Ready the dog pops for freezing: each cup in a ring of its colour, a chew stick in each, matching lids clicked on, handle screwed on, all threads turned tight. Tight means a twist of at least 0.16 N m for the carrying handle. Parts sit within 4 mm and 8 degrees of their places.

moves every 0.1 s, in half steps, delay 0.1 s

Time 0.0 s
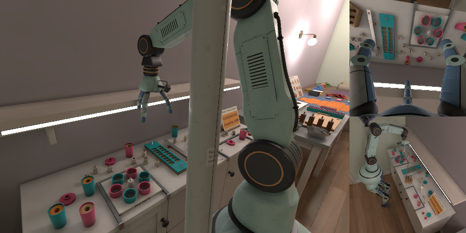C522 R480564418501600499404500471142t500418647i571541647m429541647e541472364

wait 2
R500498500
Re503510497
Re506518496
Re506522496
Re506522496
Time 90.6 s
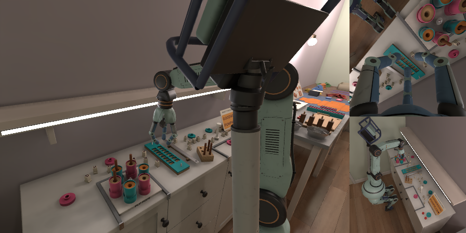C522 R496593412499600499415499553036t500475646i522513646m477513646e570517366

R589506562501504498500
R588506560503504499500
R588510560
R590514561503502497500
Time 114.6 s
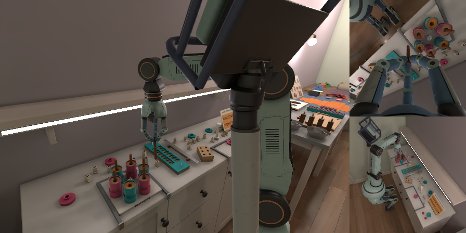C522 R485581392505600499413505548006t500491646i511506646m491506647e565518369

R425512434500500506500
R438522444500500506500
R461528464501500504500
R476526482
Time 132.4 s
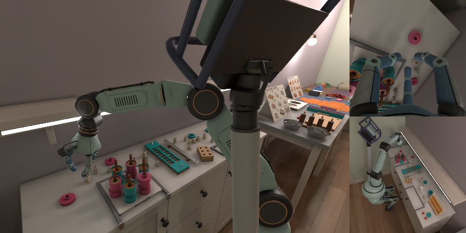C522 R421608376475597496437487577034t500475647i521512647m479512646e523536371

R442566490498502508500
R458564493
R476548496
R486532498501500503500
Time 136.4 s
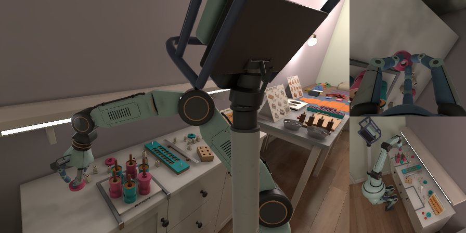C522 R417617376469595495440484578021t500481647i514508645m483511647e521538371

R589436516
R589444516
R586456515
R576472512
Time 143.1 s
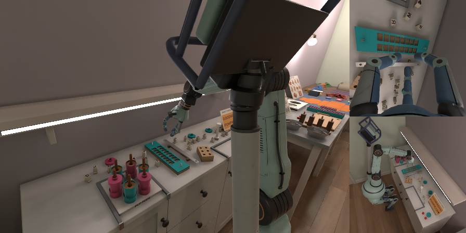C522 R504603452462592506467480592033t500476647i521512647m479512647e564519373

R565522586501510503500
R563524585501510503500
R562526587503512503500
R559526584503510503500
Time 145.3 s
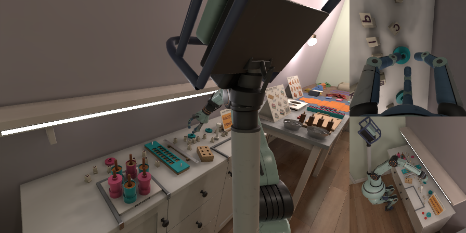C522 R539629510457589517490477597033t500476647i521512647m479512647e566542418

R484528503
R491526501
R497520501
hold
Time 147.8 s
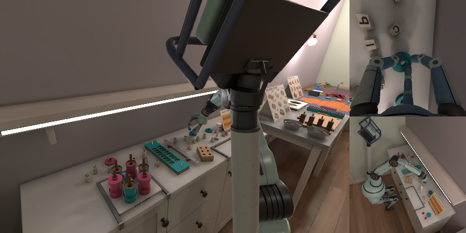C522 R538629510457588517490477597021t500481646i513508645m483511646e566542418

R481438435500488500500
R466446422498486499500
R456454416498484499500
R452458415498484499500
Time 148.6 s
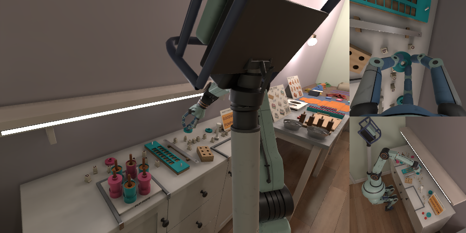C522 R524608478455589508472477593021t500481646i513508645m483510646e563525390

R445472415499486502500
R445474415497486501500
R444476414497488501500
R443476416499490502500
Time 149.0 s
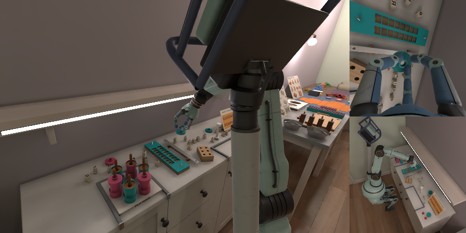C522 R512601459454589504462477590021t500480646i513508645m483510646e564520376

R443478416499490502500
R442482414497492501500
R440484413498492499500
R442484414500494500500
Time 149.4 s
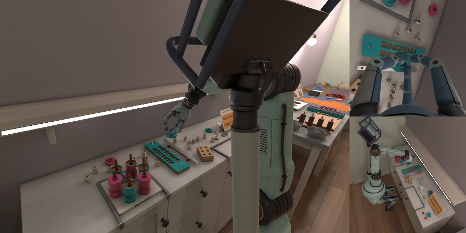C522 R499597440453589500456477587021t500480646i513508645m483510646e568517366

R440488413
R440490413
R440496413497498501500
R441504416
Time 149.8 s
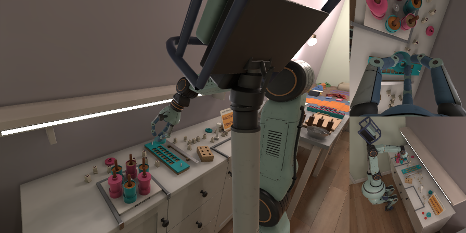C522 R486594421454589500454476586021t500480646i513508645m482510646e574516361

R447516424
R456524440
R472528462499500502500
R488526484
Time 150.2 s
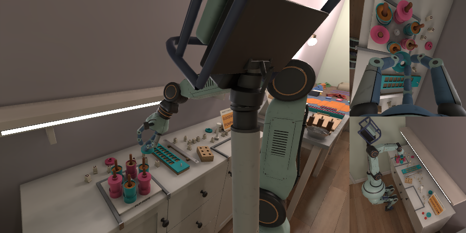C522 R475597404454589499454477586021t500480646i513508645m482510646e576516363

R497514495
Rm502498499
R500500500
hold
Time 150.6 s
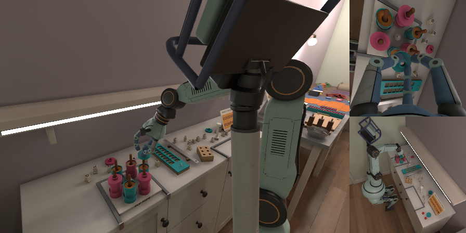C522 R473601402453588499454477586021t500480646i513508645m482510646e575516364

hold
hold
hold
R498510499496500501500
R496520501
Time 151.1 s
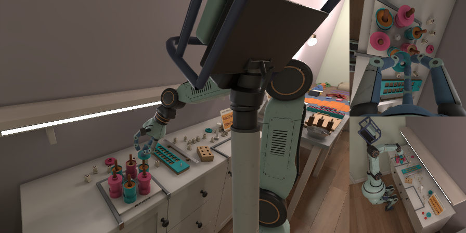C522 R473601402453588499454477586021t500480646i513508645m483510646e575516364

R496524501498500499500
R498524499498500499500
R500530500
R502538501
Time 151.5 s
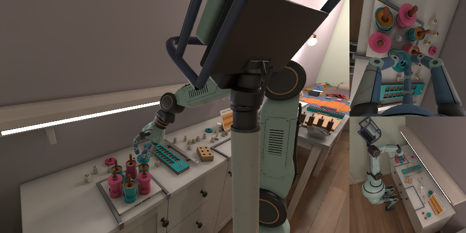C522 R472606402453588496454479586021t500480646i513508645m483510646e573516366

R500542500
R500542500
R500532500
R500524500
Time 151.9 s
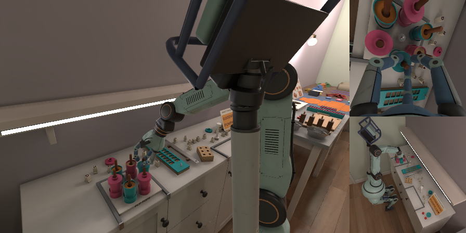C522 R473615402453588496454479586021t500480646i513508645m483510646e569517367

R498520499
R496522499
R496528501
R493530502m501496500
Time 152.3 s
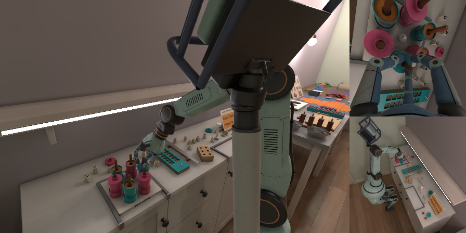C522 R473617402453588496454479586019t500483645i513508645m485512645e568517368

R493530502
R493528502
R495516503
R497504503
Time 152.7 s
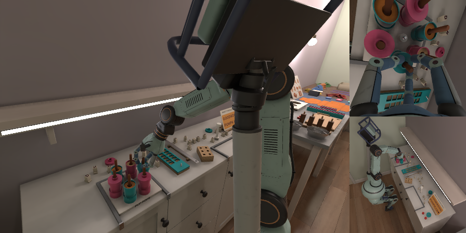C522 R473617402453588496454479587018t500484644i513508645m486513645e567517368

R499492502
R499484502
R500486500502500501500
Rm502498499
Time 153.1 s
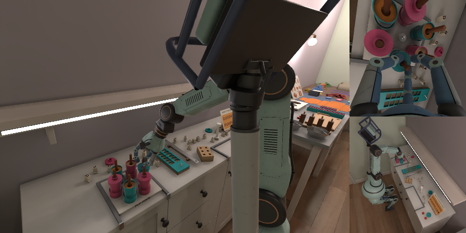C522 R473615402453588496454479586019t500482646i513508645m485509646e568517368

hold
Rt500498501i502501501m499501501
Rt500501500i499500500m501500500
Rt500501500
hold
Rt500500501i502501501m499500501
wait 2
R500498500t500494500i506503500m494503500
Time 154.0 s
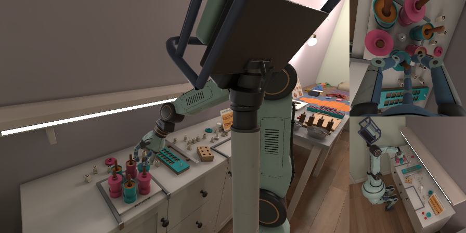C522 R473615402453588497454479586019t500482647i515509646m485509647e569517368

R500494500t500493500i507504500m494504500
R500486500
R500474500
R500454500
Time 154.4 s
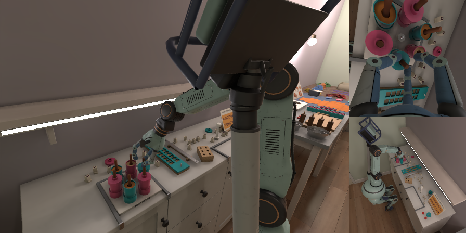C522 R473613402453588497454479586033t500476647i521512646m479512647e570517367

R504442506
R524460535
R545484569
R555502585500502500500
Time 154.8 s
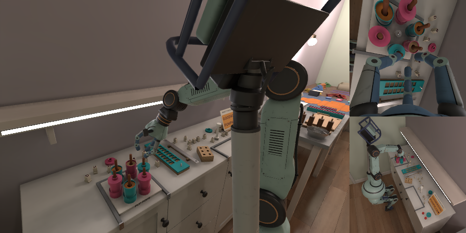C522 R476603407453588497454479586034t500475647i522513646m479513647e573516365

R559510591501504498500
R562514589501506496500
R564518588501510496500
R563518590501512496500
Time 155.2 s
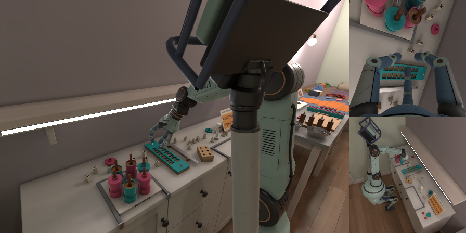C522 R489605427454589498457479588034t500475647i522513646m479513647e570517365

R563516590499512496500
R566518589499514496500
R565516586501514496500
R566516589502514494500
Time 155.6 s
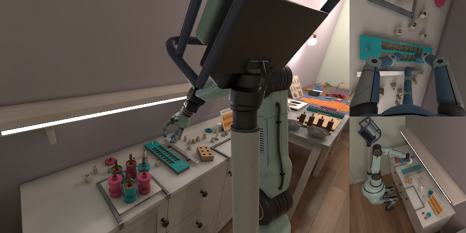C522 R503609446456590502465481592034t500475647i522513646m479513647e565518371

R566516589502516494500
R566514589501516496500
R567514587501516496500
R565514586501516496500
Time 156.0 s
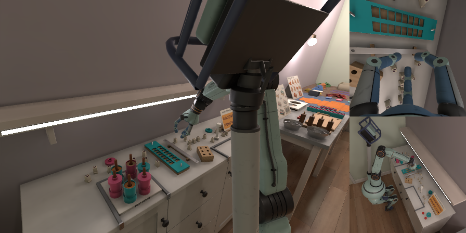C522 R518612466458591506475482595034t500475647i522513646m479513647e562521381

R565512584501516496500
R567512585501516496500
R567514587501518498500
R565514584501518498500
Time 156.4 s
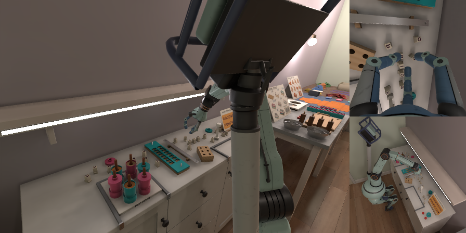C522 R533615484461592511486482597034t500475647i522513646m479513647e563526394

R567512585501516496500
R569512585503516499500
R568512583503516499500
R568512583503516499500
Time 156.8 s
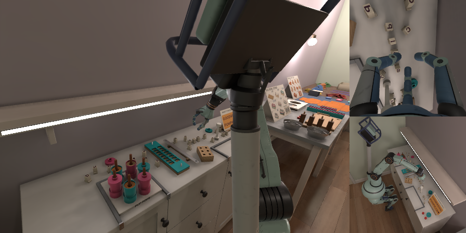C522 R548617503464592516498482598034t500475647i522513646m479513647e567534408

R568514583503516499500
R570518583503516499500
R567520580503514499500
R561524572503512499500
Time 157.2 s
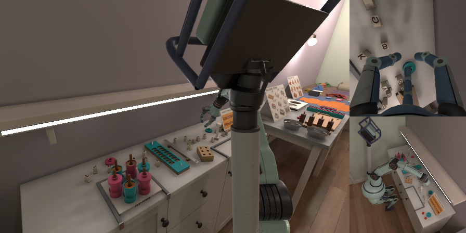C522 R563621522467592520509482598034t500475647i522513646m479513647e573546422

R550526560503510499500
R535524543
R519520525
R507512511
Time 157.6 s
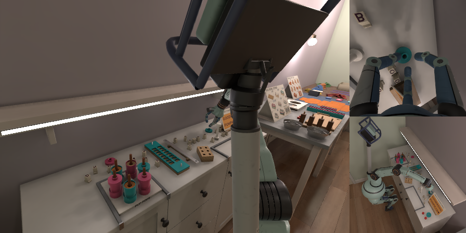C522 R573626533469592522514481597034t500475647i522513646m479513647e580559433

R501504503
hold
hold
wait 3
R492512506
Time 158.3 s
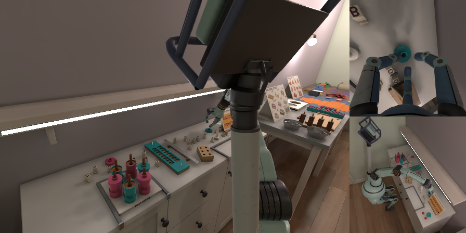C522 R573627534469592523514480597034t500475647i522513646m479513647e581561434

R484522510
R482530509
R487528506
R494524504
